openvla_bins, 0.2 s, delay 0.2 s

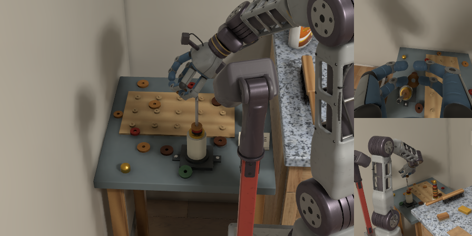R -8 -79 1499, -69 58 44, -6 -65 76, 9, tips 19 -16 129, 18 8 128, -18 18 131, -18 -18 131. Camera 1118, -2 -77 -64

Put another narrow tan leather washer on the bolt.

130 129 123 128 128 128 18 128 128 128 128 128 128 128 128 128 128 128 128
